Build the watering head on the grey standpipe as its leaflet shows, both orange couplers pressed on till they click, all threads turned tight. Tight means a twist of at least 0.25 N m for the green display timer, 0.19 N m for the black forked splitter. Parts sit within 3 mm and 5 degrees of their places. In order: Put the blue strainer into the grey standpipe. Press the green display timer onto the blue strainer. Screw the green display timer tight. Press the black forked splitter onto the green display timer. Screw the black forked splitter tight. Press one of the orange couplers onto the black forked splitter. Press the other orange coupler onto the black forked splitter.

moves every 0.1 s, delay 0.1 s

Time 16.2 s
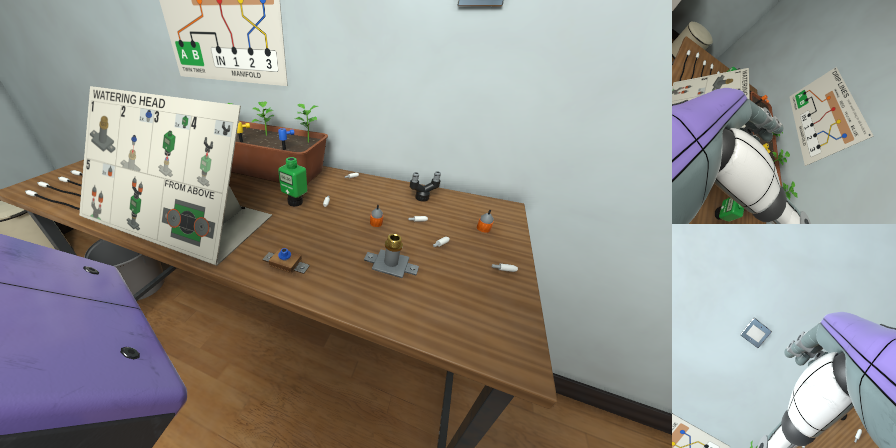C535 R541487307446508584584499554096t515488623i521606624m504606625r487607622e593537232 L468480337545511588588480458096t515512623i521394624m504394625r487393622e400492287 E544536

hold
R500498500e497501503 L500498500
R500493499e492503508 L499494499e499493497
R499488499e488502510 L499488499e498486495
R499482499e486497509 L499482499e498480494
R499477500e485492509 L499477499e498475494
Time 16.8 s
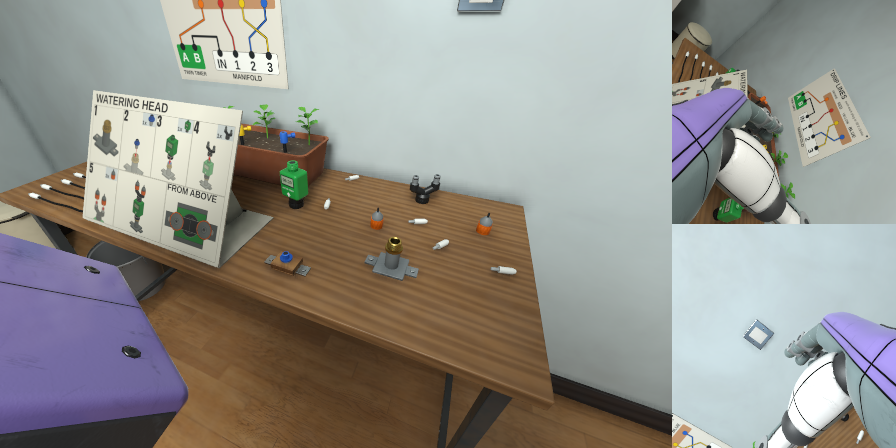C535 R541486307446509584584499554096t515488623i521606624m504606625r487607622e591541235 L468479337545511588588480458096t515512623i521394624m504394625r487393622e400492286 E544536

R499474500e485487509 L500474500e499473493
R499474500e487485507 L500474500e499474493
R500476500e489486505 L500477500e499475495
R501478500e490486503 L500478500501500499500e499476495
R500477500501500500500e491485503 L500477500e499476495
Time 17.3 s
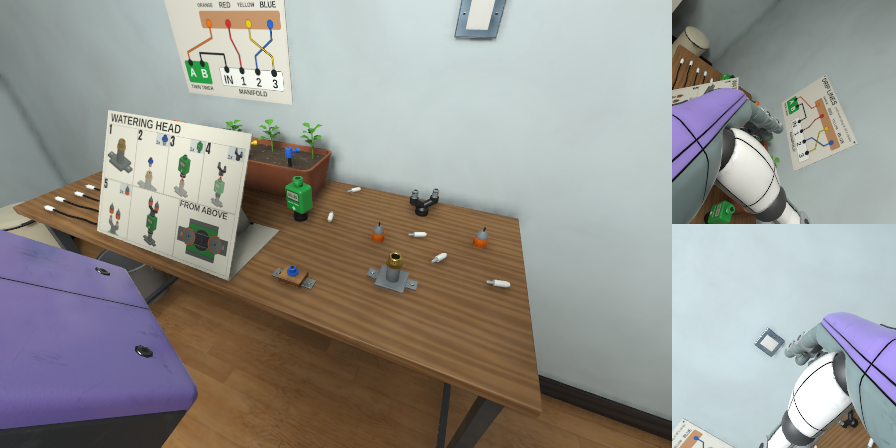C535 R543485309446509584584499554096t515488623i521606624m504606625r487607622e586545241 L470478339545511589588479458096t515512623i521394624m504394625r487393622e402490285 E544536

R500479500e492485502 L500479500e499477496
R500479500e492484502 L500479500e499477497
R500479500e492483503 L500479500e499477496
R500480500e492484502 L500479500e499477496
R500478500e491483503 L500478499e500476496
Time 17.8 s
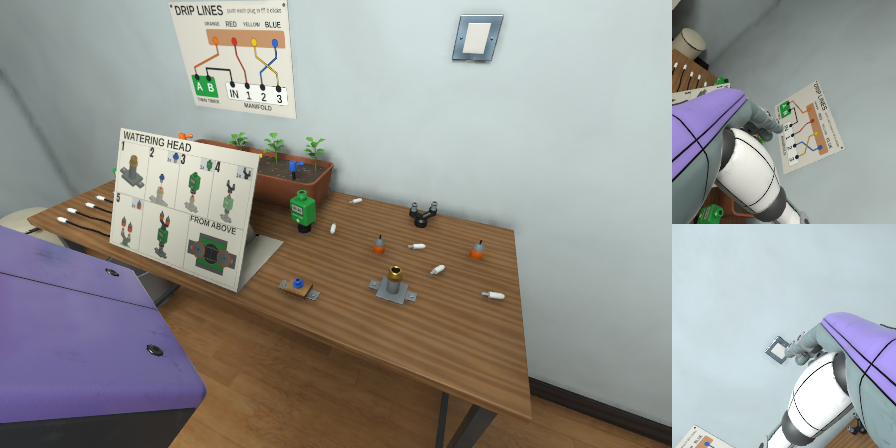C535 R544484311446508584584499554096t515488623i521606624m504606625r487607622e583547244 L472477340545510589588479458096t515512623i521394624m504394625r487393622e403487284 E544536

R500478500e491482503 L500478500e500476496
R500480500e492483502 L500480500e499477496
R500479500e491483502 L500479500e499476496
R500479500e490483502 L500479500e499476496
R500479501e489483502 L500479500e499475496
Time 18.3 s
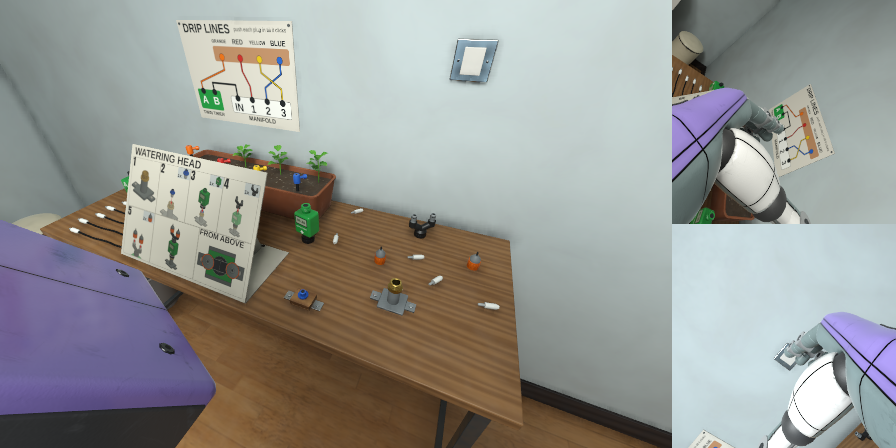C535 R546484313446508584584499554096t515488623i521606624m504606625r487607622e581550247 L474477342545510589588479458096t515512623i521394624m504394625r487393622e405487284 E544536

R500481501e488486502 L501481500e499475497
R501485501e487489500 L501485501e499475498
R502491501e488495500 L501490502499500501500e499480498
R501497501499500500500e489500503 L501497501e500489499
R500501501 L501500501
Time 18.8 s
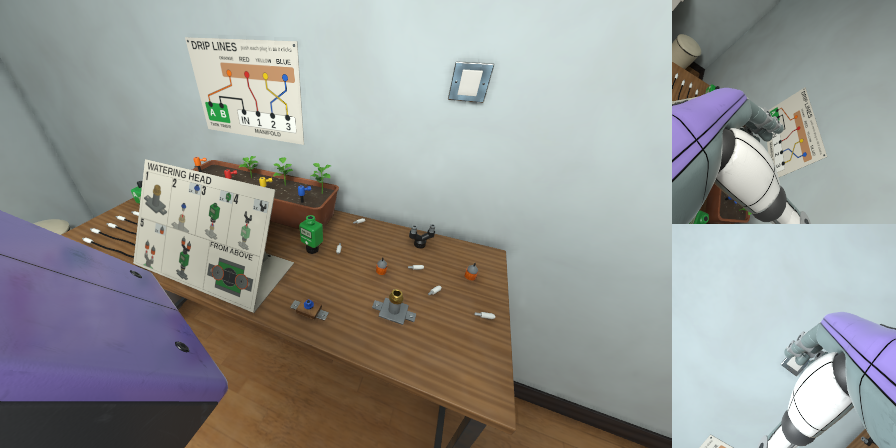C535 R549487315446508584584499554096t515488623i521606624m504606625r487607622e577555250 L476480345545511589588480458096t515512623i521394624m504394625r487393622e407485285 E544536

hold
R500499500
hold
hold
B503503504
B508508511
